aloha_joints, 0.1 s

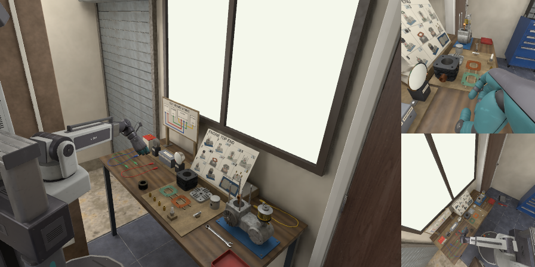R joints -7 80 48 137 85 -34, 606 -79 941, 45 -23 -87, -53 -84 -6, 6, tips 18 30 104, 18 65 105, 6 36 87, -9 31 78, -18 32 71. Torso joints 706. Base. Camera -553 -990 1729, 83 39 -40, 44 -90 4
[-0.124, 1.393, 0.048, 2.384, 1.492, -0.590, 0.06, 0.018, 0.030, 0.104, 0.018, 0.065, 0.105, 0.006, 0.036, 0.087, -0.009, 0.031, 0.078, -0.018, 0.032, 0.071, 0.706, 0.000, 0.000, 0.000]

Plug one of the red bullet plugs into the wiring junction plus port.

[-0.127, 1.394, 0.047, 2.384, 1.493, -0.588, 0.06, 0.018, 0.029, 0.104, 0.018, 0.066, 0.105, 0.005, 0.036, 0.087, -0.009, 0.031, 0.078, -0.018, 0.032, 0.071, 0.706, 0.012, 0.013, 0.039]
